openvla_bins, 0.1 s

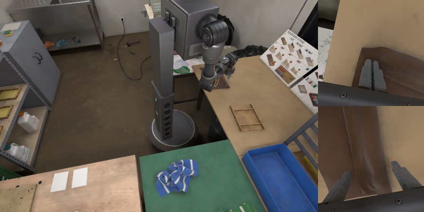R 543 -234 1436, 2 57 82, 100 -9 3, 82. L 517 -365 1568, 37 53 76, 19 76 -62, 2. Base. Camera 1864, -4 -63 -77

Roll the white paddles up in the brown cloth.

128 131 132 128 128 128 189 128 128 128 128 128 128 0 128 128 128
